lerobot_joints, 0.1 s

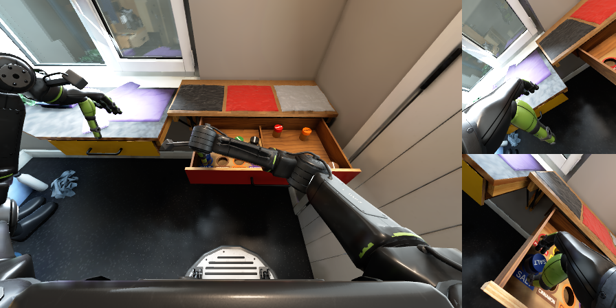R joints 62 1 -73 89 26 -90 68, 494 108 56, 0 1 -100, 99 13 1, 54, tips 15 12 124, 24 81 125, 6 82 125, -10 40 65, -22 38 59. L joints 47 57 -10 108 60 -101 21, 480 383 239, 0 0 -100, -100 0 0, 96, tips 15 12 123, 21 -106 124, 4 -106 125, -13 -107 122, -28 -104 102. Torso joints 240. Base. Head 0 50. Camera 99 3 542, 64 0 -77, 0 -100 0
{"right_j1.pos": 61.9, "right_j2.pos": 0.8, "right_j3.pos": -73.2, "right_j4.pos": 88.6, "right_j5.pos": 25.5, "right_j6.pos": -89.9, "right_j7.pos": 68.2, "right_grip.pos": 57, "right_thumb_x.pos": 15.2, "right_thumb_y.pos": 12.1, "right_thumb_z.pos": 124.4, "right_index_x.pos": 23.9, "right_index_y.pos": 81.2, "right_index_z.pos": 125.1, "right_middle_x.pos": 6.2, "right_middle_y.pos": 81.5, "right_middle_z.pos": 125.0, "right_ring_x.pos": -9.9, "right_ring_y.pos": 40.0, "right_ring_z.pos": 64.9, "right_little_x.pos": -21.5, "right_little_y.pos": 38.3, "right_little_z.pos": 58.8, "left_j1.pos": 47.4, "left_j2.pos": 57.3, "left_j3.pos": -10.4, "left_j4.pos": 108.0, "left_j5.pos": 59.7, "left_j6.pos": -101.0, "left_j7.pos": 21.1, "left_grip.pos": 100, "left_thumb_x.pos": 15.0, "left_thumb_y.pos": 12.0, "left_thumb_z.pos": 123.1, "left_index_x.pos": 21.1, "left_index_y.pos": -105.6, "left_index_z.pos": 124.2, "left_middle_x.pos": 4.0, "left_middle_y.pos": -106.2, "left_middle_z.pos": 125.3, "left_ring_x.pos": -12.6, "left_ring_y.pos": -106.9, "left_ring_z.pos": 121.5, "left_little_x.pos": -28.2, "left_little_y.pos": -104.4, "left_little_z.pos": 102.2, "t1.pos": 239.9, "forward.pos": 0.0, "left.pos": 0.0, "turn_left.pos": 0.0, "pan.pos": 0.0, "tilt.pos": 50.0}

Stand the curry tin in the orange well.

{"right_j1.pos": 62.3, "right_j2.pos": 0.8, "right_j3.pos": -72.9, "right_j4.pos": 88.7, "right_j5.pos": 25.8, "right_j6.pos": -90.2, "right_j7.pos": 67.9, "right_grip.pos": 57, "right_thumb_x.pos": 15.2, "right_thumb_y.pos": 12.2, "right_thumb_z.pos": 124.5, "right_index_x.pos": 23.9, "right_index_y.pos": 81.4, "right_index_z.pos": 125.1, "right_middle_x.pos": 6.1, "right_middle_y.pos": 81.6, "right_middle_z.pos": 125.0, "right_ring_x.pos": -9.9, "right_ring_y.pos": 40.0, "right_ring_z.pos": 65.6, "right_little_x.pos": -21.5, "right_little_y.pos": 39.3, "right_little_z.pos": 59.5, "left_j1.pos": 47.4, "left_j2.pos": 57.3, "left_j3.pos": -10.4, "left_j4.pos": 108.0, "left_j5.pos": 59.7, "left_j6.pos": -101.0, "left_j7.pos": 21.1, "left_grip.pos": 100, "left_thumb_x.pos": 15.0, "left_thumb_y.pos": 12.0, "left_thumb_z.pos": 123.1, "left_index_x.pos": 21.1, "left_index_y.pos": -105.6, "left_index_z.pos": 124.2, "left_middle_x.pos": 4.0, "left_middle_y.pos": -106.2, "left_middle_z.pos": 125.3, "left_ring_x.pos": -12.6, "left_ring_y.pos": -106.9, "left_ring_z.pos": 121.5, "left_little_x.pos": -28.2, "left_little_y.pos": -104.4, "left_little_z.pos": 102.2, "t1.pos": 239.9, "forward.pos": 0.0, "left.pos": -0.1, "turn_left.pos": 0.0, "pan.pos": 0.2, "tilt.pos": 50.0}
